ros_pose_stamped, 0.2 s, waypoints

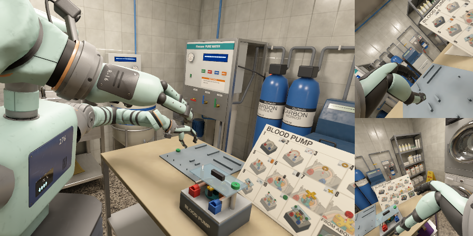R 373 -155 438, 22 80 -56, 96 -29 -4, 81, tips 13 -10 103, 18 89 104, 3 90 105. L 477 426 134, 38 15 -91, -82 -40 -41, 36, tips 13 -15 105, 20 -63 105, 5 -64 106. Base. Camera 402 -474 516, 1 96 -28, 100 0 5
right_pose: {position: {x: 0.3732, y: -0.1549, z: 0.4378}, orientation: {x: -0.714, y: -0.518, z: -0.367, w: 0.295}}
right_gripper: {position: 0.0806}
right_thumb: {thumb_x: 0.0126, thumb_y: -0.0103, thumb_z: 0.1033}
right_index: {index_x: 0.0178, index_y: 0.0890, index_z: 0.1043}
right_middle: {middle_x: 0.0034, middle_y: 0.0896, middle_z: 0.1053}
left_pose: {position: {x: 0.4771, y: 0.4256, z: 0.1345}, orientation: {x: -0.828, y: 0.520, z: -0.127, w: 0.168}}
left_gripper: {position: 0.0362}
left_thumb: {thumb_x: 0.0129, thumb_y: -0.0150, thumb_z: 0.1047}
left_index: {index_x: 0.0202, index_y: -0.0634, index_z: 0.1052}
left_middle: {middle_x: 0.0054, middle_y: -0.0641, middle_z: 0.1057}
base: {forward: 0.0000, left: 0.0000, turn_left: 0.000}

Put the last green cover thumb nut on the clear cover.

right_pose: {position: {x: 0.3735, y: -0.1548, z: 0.4377}, orientation: {x: -0.715, y: -0.517, z: -0.368, w: 0.293}}
left_pose: {position: {x: 0.4525, y: 0.5049, z: 0.1021}, orientation: {x: -0.900, y: 0.413, z: -0.106, w: 0.093}}
left_gripper: {position: 0.0370}
left_thumb: {thumb_x: 0.0130, thumb_y: -0.0142, thumb_z: 0.1038}
left_index: {index_x: 0.0202, index_y: -0.0635, index_z: 0.1051}
left_middle: {middle_x: 0.0054, middle_y: -0.0644, middle_z: 0.1055}
base: {forward: -0.0001, left: 0.0001, turn_left: 0.000}
